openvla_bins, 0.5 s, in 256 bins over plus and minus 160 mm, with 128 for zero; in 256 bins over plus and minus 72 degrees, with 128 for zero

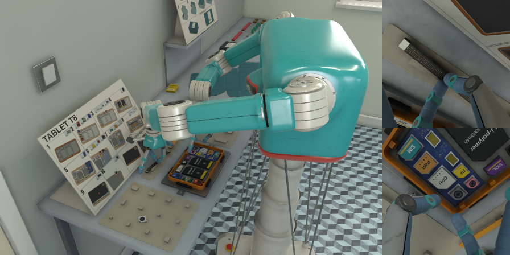R 34 45 1303, 1 82 57, -91 -24 35, 22, tips 0 -18 123, 95 0 110, 0 18 123, -95 0 110. L -129 120 1260, 2 82 57, -84 -30 46, 0, tips 0 6 124, 96 0 109, 0 -6 124, -94 0 111. Base. Camera 837, -1 -82 -57

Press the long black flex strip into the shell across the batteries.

83 69 184 127 129 128 48 128 128 128 127 128 129 128 128 128 127 128 127 131 120 122 128 128 128 0 128 123 124 123 128 133 128 138 121 135 128 134 128 128 128
